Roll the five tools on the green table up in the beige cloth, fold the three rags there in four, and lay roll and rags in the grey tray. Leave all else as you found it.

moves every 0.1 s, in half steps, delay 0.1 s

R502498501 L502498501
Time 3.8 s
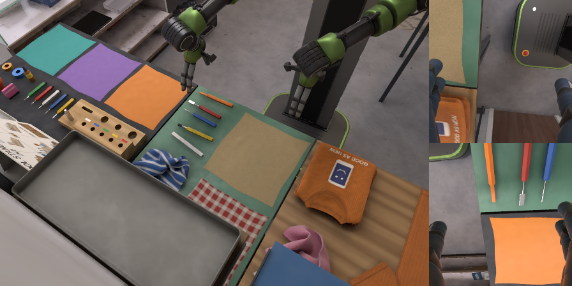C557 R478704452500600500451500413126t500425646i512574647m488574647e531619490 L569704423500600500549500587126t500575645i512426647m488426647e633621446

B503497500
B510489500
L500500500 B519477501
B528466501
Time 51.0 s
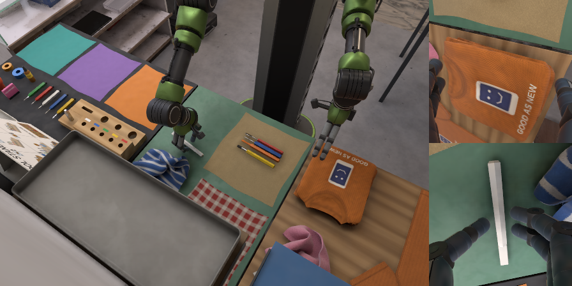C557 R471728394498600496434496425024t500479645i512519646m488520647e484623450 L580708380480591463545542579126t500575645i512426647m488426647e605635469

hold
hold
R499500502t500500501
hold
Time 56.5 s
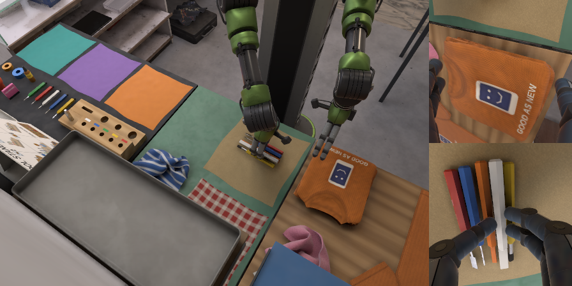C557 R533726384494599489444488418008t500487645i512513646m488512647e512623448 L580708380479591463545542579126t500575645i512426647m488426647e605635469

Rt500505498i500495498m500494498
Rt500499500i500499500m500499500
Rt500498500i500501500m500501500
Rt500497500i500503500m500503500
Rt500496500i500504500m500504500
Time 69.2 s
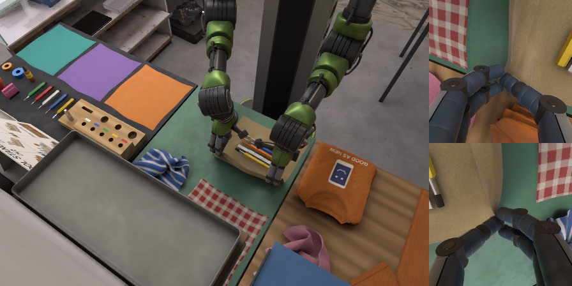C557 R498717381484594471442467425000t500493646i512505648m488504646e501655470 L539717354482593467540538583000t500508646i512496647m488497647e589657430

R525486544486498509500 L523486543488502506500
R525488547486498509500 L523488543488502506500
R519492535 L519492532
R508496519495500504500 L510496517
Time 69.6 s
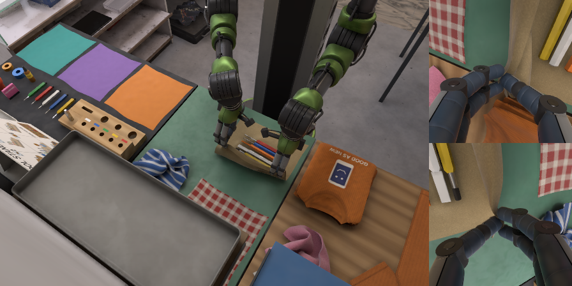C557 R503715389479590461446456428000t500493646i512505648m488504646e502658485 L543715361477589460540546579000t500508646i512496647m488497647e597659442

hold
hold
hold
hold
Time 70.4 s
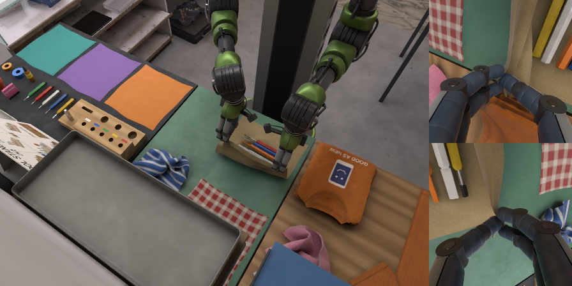C557 R503714390478589460446455429000t500493646i512505648m488504646e502658486 L544714362477588459540547579000t500508646i512496647m488497647e597659443

hold
hold
hold
hold
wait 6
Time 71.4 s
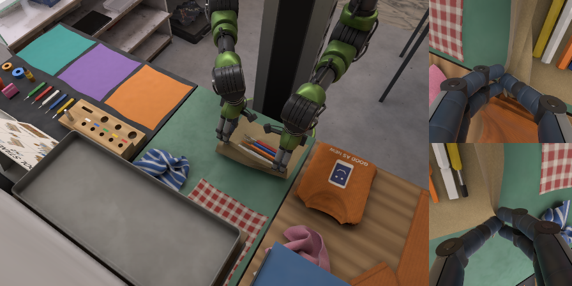C557 R503714390478589460446455429000t500493646i512505648m488504646e502658486 L544714362477588459540547579000t500508646i512496647m488497647e597659443

R510502517495500504500 L510502517494500501500
R519506532491498506500 L517504530490502503500
R526508542487498508500 L525508544486502505500
R526508542486498509500 L525506544485502506500
R524508541486500509500 L524510541485502506500
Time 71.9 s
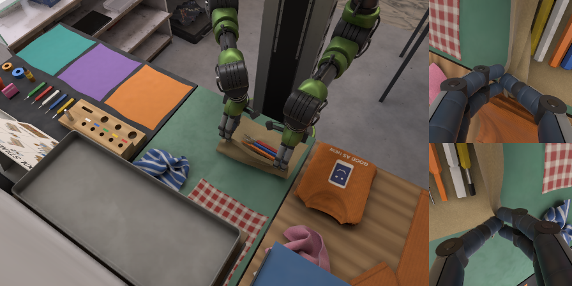C557 R506715394475586456448450431000t500493646i512505648m488504646e502659494 L546715367475586455540552576000t500508646i512496647m488497647e603659451

R522510537487498508500 L522510537485502506500
R519512535487498508500 L520512533488504506500
R519514532487498508500 L519512532488504506500
R517514530487500508500 L520512530488502506500
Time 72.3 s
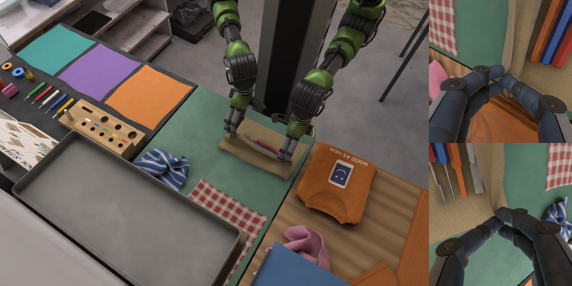C557 R509717400472582450451443434000t500493646i512505648m488504646e501659501 L550717372472581449539558572000t500508646i512496647m488497647e608658458

R517512528490500507500 L518512529489502504500
R515514526491498506500 L517514528490502503500
R515516526492498504500 L515516526490502503500
R515518524492498504500 L513518525490502503500
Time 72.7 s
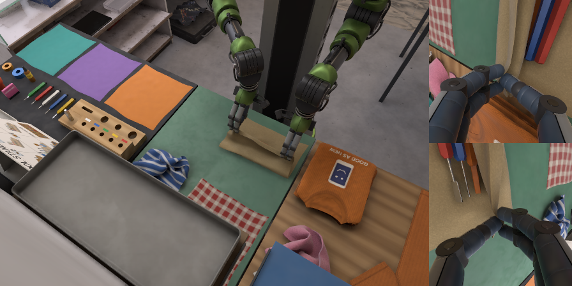C557 R512720405468576444454436439000t500493646i512504648m488504646e499658509 L553720377469577444538564567000t500508646i512496647m488497647e614655466

R513518522492500504500 L515518524490502503500
R511518521494500505500 L513520522490502503500
R511520518494498505500 L513520520492502504500
R510520517494498505500 L511522518492502504500
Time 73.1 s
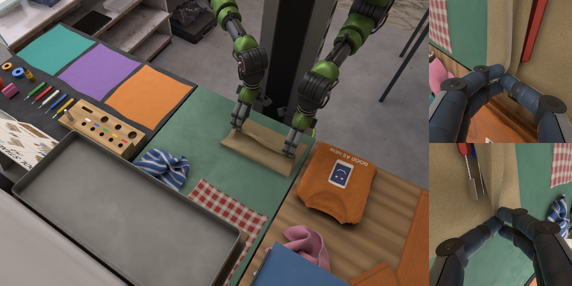C557 R514723408466573440456432441000t500493646i512504648m488504646e497658512 L555723381467573440538568562000t500508646i512496647m488497647e619653471

R509520514492498504500 L509520514492502504500
R506514509 L507514510
R504508505496500502500
hold
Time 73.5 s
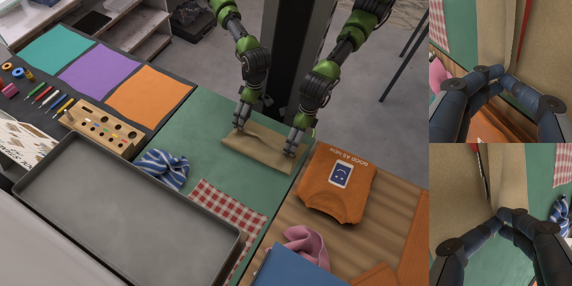C557 R516726410465570437458429444000t500493646i512504648m488504646e495658513 L557726383465570438537572559000t500508646i512496647m488497647e621652473

R499500502
hold
hold
hold
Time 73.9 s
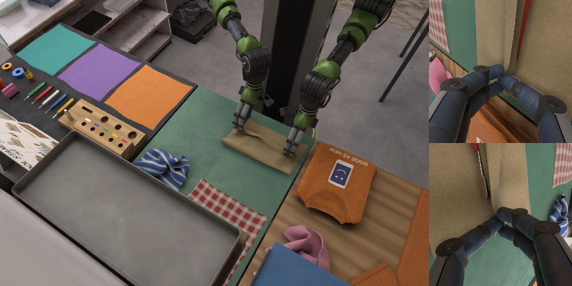C557 R516726410465569437459428444000t500493646i512504648m488504646e495657514 L557726383465570438537572559000t500508646i512496647m488497647e621652473

hold
hold
hold
hold
hold
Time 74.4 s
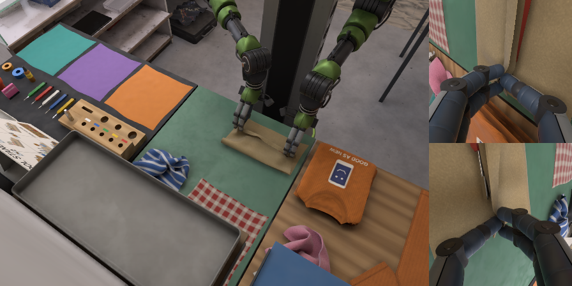C557 R516726410465569437459428444000t500493646i512504648m488504646e495657514 L557726383465570438537572559000t500508646i512496647m488498647e621652473

hold
hold
hold
hold
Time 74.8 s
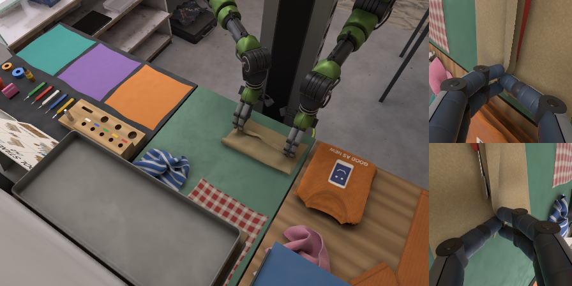C557 R516726410465569437459428444000t500493646i512504648m488504646e495657514 L557726383465570438537572559000t500508646i512496647m488498647e621652473

hold
hold
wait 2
Rt500518491i500485493m500490495 L500500503t500483491m500513493
R502498504t500509495i500494496m500497497 L502498504t500491495i500506496m500505496
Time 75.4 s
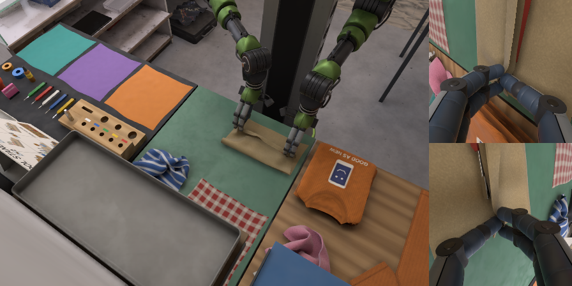C557 R516726410465569437459428444000t500493646i512504648m488504646e495657514 L557726383465570438537572559000t500508646i512496647m488498647e621652473

Rt500495498i500507498m500509499 Lt500505498i500492499m500491499
R504498505t500486499i500516499m500516500 L504498505t500513499i500484499m500482499
R504498505t500483500i500517500m500517501 L504498505t500515500i500482500m500481500
R504496505t500487501i500513501 L502498507i500487500m500486500
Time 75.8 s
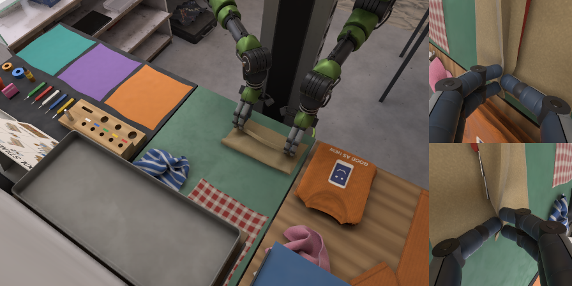C557 R516726411465569437459428444010t500486645i512513646m488513646e495657514 L557726384465570438537572559010t500515645i512487646m488488646e621652474

R502496507t500495500i500505500m500505500 L501496506t500505500i500494500m500494500
Rt500499500m500501500 L501496506t500501500i500499500m500499500
hold
hold
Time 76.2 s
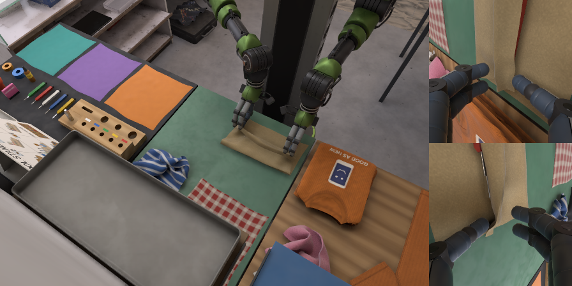C557 R517725412465569437459428444026t500478645i512521647m488521646e495657514 L557725385465570438537572559027t500522645i512479646m488479646e622651474

hold
R506498509 L505498506
R510498517 L509498514
R511496521 L511496518
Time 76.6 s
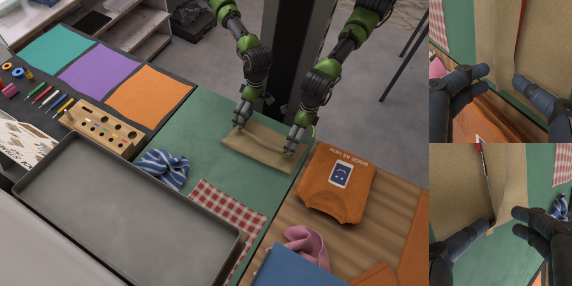C557 R517725412465569437458428444026t500478645i512521646m488521646e494657515 L558725385465570438537572559026t500522645i512479646m488479646e622651475

R511496521 L511496518
R508494516 L511494516
R506492512 L510492513
R505488506505500496500 L513488510502500497500
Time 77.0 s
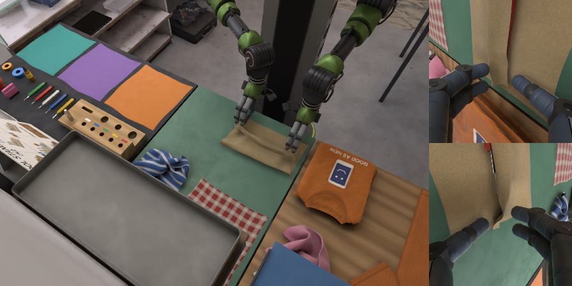C557 R519724416465569437459428444026t500478645i512521646m488521646e492657516 L560724388465570438537572559026t500522645i512479646m488479646e625649477

R503482502509500494500 L516482505505500496500
R503472500513500492500 L523474500509500494500
R501466498513500492500 L526466495509500494500
R500458500513500492500 L530460490510500493500
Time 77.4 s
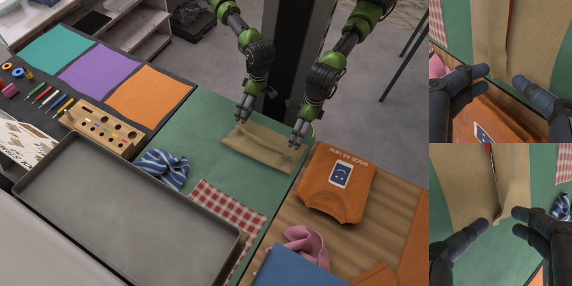C557 R519721416467574441456433440026t500478645i512521646m488521646e494657516 L563721389466573440538569562026t500522645i512479646m488479646e623649480

R501458498512500494500 L531458489509500494500
R501468498508500496500 L523468490
R501484498 L512484494504498498500
R500494500503500500500 L503496500
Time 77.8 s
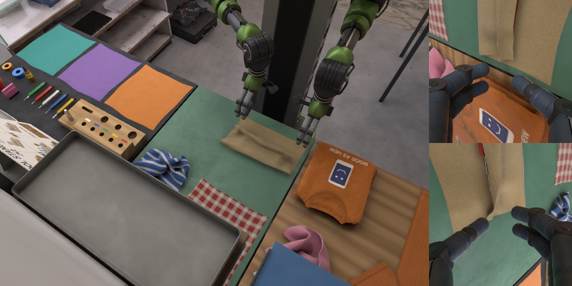C557 R520715416470578446454438436026t500478645i512521646m488521646e495657515 L568715387468576444540565565026t500522645i512479646m488479646e619649482

L500498500
hold
hold
R501498486504500498500t500496500i500505500m500505500 L508498496
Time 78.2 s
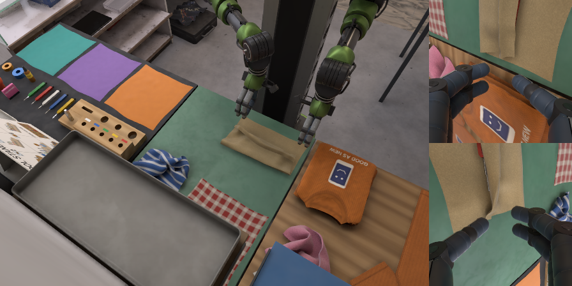C557 R520715416470579446454439436026t500478645i512521646m488521646e495657514 L568715387469577444540564566026t500522645i512479646m488479646e619649482

R501494468508500496500t500487500i500513500m500513500 L516496492503500500500
R502490454512500494500t500479500i500521500m500521500 L522494487
R502490451512498494500t500474500i500526500m500526500 L524494485503498500500
R502492451513498492500t500473500i500528500m500528500 L524492485503498500500
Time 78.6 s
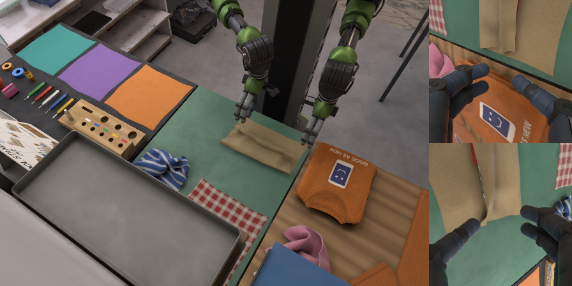C557 R520714410473583451453444432063t500459646i512539647m488539647e499659507 L571714385469578445540563566026t500522645i512479646m488479646e615650483

R502492454513498492500t500473500i500529500m500528500 L522492487504498498500
R502494454513500492500t500478500m500520500 L521492489
R501494456512500494500i500514499m500514499 L521494489504498498500
R503496457512500494500 L519496492
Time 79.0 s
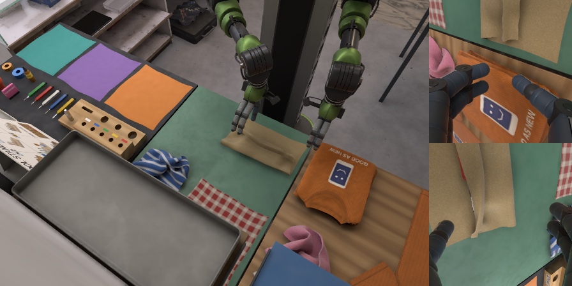C557 R520713402477587457451452428120t500430646i512567647m488567647e502659496 L575713383470579447540561568026t500522645i512479646m488479646e611650482

R502496461512498494500 L515496494
R503496472t500499500
Rm500501500
hold
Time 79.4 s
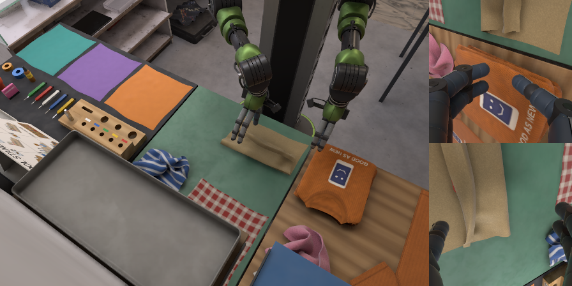C557 R521712396479590462450457425126t500428646i512570647m488571646e504658488 L577713382470580447540561569026t500522645i512479646m488479646e609651482

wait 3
R499500502
L500498503
hold
hold
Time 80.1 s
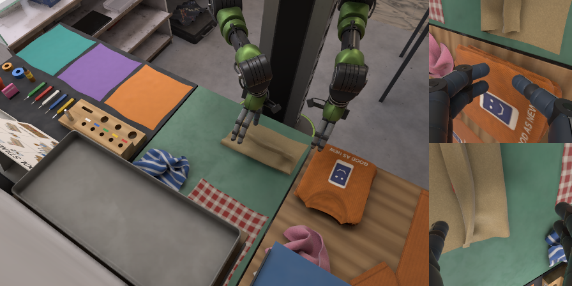C557 R521712396479590462450457425126t500428646i512570647m488571646e504658488 L577712382471580447540561569026t500522645i512479646m488479646e609651482

hold
R502498484507500498500 L500498493504500498500
R503500467511500496500 L503498482505500496500
R505500451513500492500 L505496474508500496500
R505502451513500492500 L505496471508500496500
